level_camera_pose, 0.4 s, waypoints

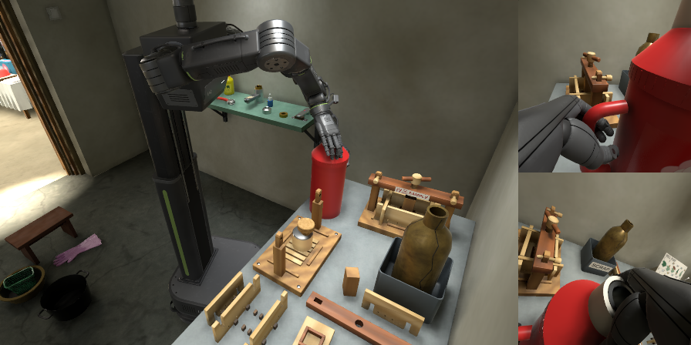R 212 507 873, 4 100 -1, 33 -3 -95, 81, tips 7 -13 101, 21 88 105, 6 89 105, -11 88 102, -23 85 87. L 254 625 942, -37 67 -65, -87 1 50, 12, tips 13 -27 104, 18 -51 106, 3 -52 105, -10 -52 102, -24 -55 92. Base. Camera 769, -3 56 83, 100 5 0
R553627468504600499533497405081t500500500i500500500m500500500r500500500l500500500 L563656486463567435413501550012t500500500i500500500m500500500r500500500l500500500 B500500500

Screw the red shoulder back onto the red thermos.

R554627468504600499532497405073t509508502i495486503m497485502l500501499 L564657485463567435413500550012i500499500m500499500l502508498
